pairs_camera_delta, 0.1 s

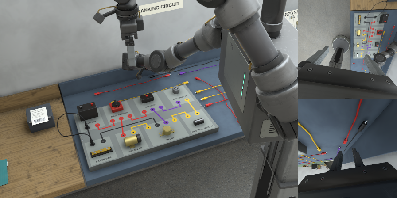R 70 -165 1895, 57 15 81, -70 -44 57, 31. L -56 -148 1057, 5 78 63, -10 -62 78, 110. Base. Camera 1135, -5 -78 -63

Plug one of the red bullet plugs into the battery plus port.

R: position x=+11 y=+9 z=+17 rotation rx=-0.3 ry=+0.8 rz=-0.6 | L: position x=+0 y=+0 z=-1 | base forward=+0 left=+0 turn_left=+0.0
